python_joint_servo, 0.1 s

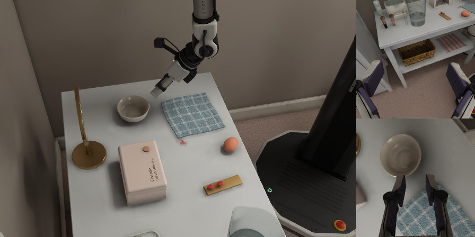R joints 95 36 102 -157 -43 22, 438 -557 96, 28 -49 -83, -96 -22 -20, 33. L joints 101 45 91 68 -65 2, 507 354 233, 43 -83 -35, -90 -41 -13, 96. Torso joints 845. Camera 1156 -114 912, -59 -30 -75, -51 86 5
right.servo_j([1.651, 0.631, 1.777, -2.744, -0.749, 0.390])
right.gripper.move(0.033)
left.servo_j([1.754, 0.792, 1.580, 1.190, -1.131, 0.028])
left.gripper.move(0.096)
torso.move(0.845)

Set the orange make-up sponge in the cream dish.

right.servo_j([1.635, 0.507, 1.874, -2.770, -0.834, 0.399])
right.gripper.move(0.066)
left.servo_j([1.754, 0.791, 1.579, 1.191, -1.131, 0.029])
